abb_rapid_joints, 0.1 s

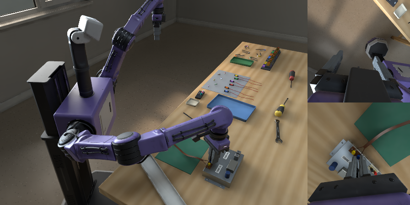R joints 117 28 68 62 76 115 142, 614 -214 52, 0 0 -100, -50 87 0, 10. L joints 155 -13 -78 74 85 -143 -10, 333 483 309, 0 0 -100, 0 -100 0, 94. Torso joints 521. Base. Camera 461 -931 796, -9 82 -56, 99 10 -2
T_ROB_R: MoveAbsJ [116.6,28.3,68.5,62.5,76.0,115.2,142.3], vmax, fine, tool0;
T_ROB_R: g_MoveTo 9.6;
T_ROB_L: MoveAbsJ [155.5,-12.7,-77.8,74.1,84.7,-142.8,-9.9], vmax, fine, tool0;
T_ROB_L: g_MoveTo 94.0;
Set_torso [520.9];
Set_base [0.0,0.0,0.0];

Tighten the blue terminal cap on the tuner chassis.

T_ROB_R: MoveAbsJ [116.0,28.6,69.5,62.4,74.9,115.9,159.0], vmax, fine, tool0;
T_ROB_R: g_MoveTo 8.3;
T_ROB_L: MoveAbsJ [155.5,-12.7,-77.8,74.1,84.6,-142.8,-9.9], vmax, fine, tool0;
Set_base [0.2,0.0,0.0];
